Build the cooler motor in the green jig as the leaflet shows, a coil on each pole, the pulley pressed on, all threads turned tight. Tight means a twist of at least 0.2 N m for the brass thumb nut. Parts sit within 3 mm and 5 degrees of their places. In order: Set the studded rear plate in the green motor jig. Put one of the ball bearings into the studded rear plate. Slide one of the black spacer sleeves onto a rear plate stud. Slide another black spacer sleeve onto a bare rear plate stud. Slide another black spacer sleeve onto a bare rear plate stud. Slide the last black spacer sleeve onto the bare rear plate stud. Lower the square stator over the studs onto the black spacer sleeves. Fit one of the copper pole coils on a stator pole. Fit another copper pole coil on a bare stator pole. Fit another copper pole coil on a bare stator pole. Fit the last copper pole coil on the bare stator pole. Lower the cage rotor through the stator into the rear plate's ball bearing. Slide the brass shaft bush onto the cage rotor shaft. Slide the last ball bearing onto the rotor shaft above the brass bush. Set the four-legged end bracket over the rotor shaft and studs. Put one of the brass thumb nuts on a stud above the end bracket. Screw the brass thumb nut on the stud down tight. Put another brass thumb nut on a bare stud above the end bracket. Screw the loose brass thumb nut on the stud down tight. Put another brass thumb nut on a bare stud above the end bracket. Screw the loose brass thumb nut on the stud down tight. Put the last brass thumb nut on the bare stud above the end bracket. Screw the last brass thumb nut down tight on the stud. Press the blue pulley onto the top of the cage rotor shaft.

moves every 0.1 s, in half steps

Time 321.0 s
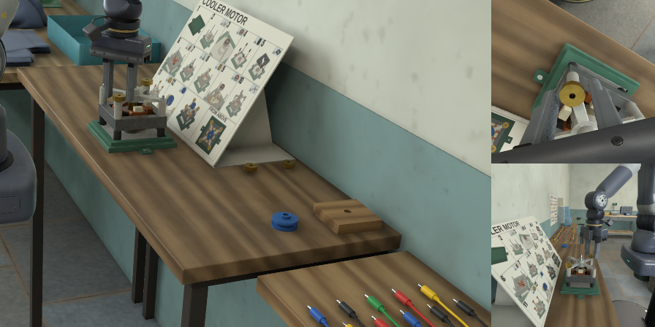C522 R449634646500600500404500529036e419514598

R499500498500460500500
R499500498500420500500
R501500497500404500500
R501498497500404500500
R499498498500406500500
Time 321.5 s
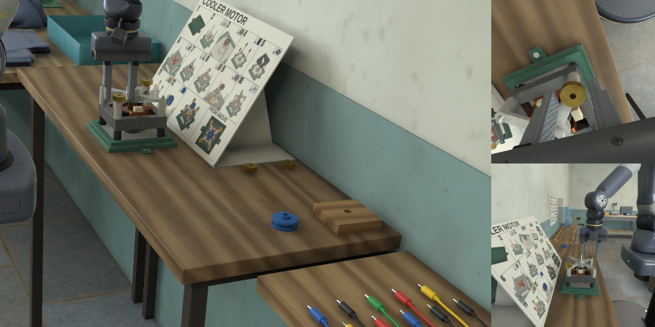C522 R449634646499600500410499457036e419514598

R499498498500406500500
R501500497500406500500
R501500497500406500500
R499500498500406500500
R499498498500406500500
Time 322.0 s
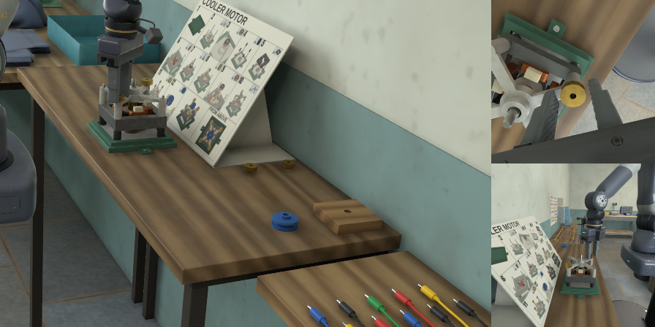C522 R449634646500600500476500403036e419514598

R499498498500404500500
R501498497500404500500
R501500497500404500500
R502496499500410500500
R499480498500444500500
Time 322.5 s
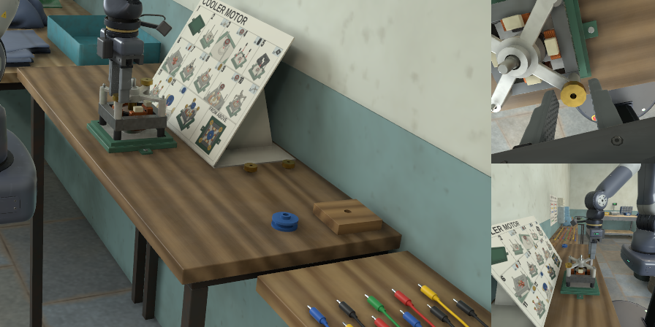C522 R449633646499600500557500418036e419514597

R501460497501476502500
R507438487505486502500
R516430475507480501500
R530456451509472500500
R546490434512468500500
